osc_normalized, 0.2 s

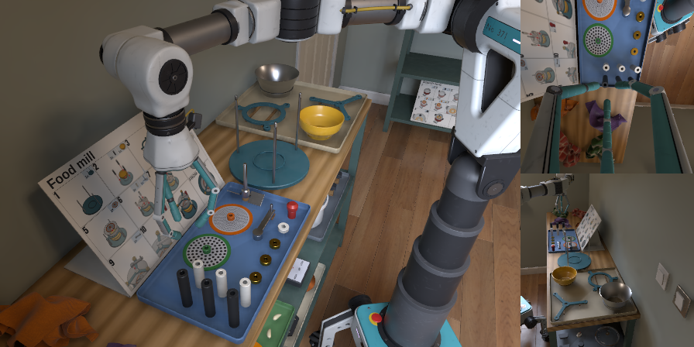R 643 109 217, -2 0 -100, -53 85 1, 36, tips 0 -24 200, 21 12 200, -21 12 200. Base. Camera 574 624 717, -11 -79 -61, -99 13 1

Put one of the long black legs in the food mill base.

[0.040, 0.044, -0.217, 0.002, 0.000, 0.020, 0.59, 0.000, 0.000, 0.000, 0.000, 0.000, 0.000, 0.000, 0.000, 0.000, 0.000, 0.000, 0.000]
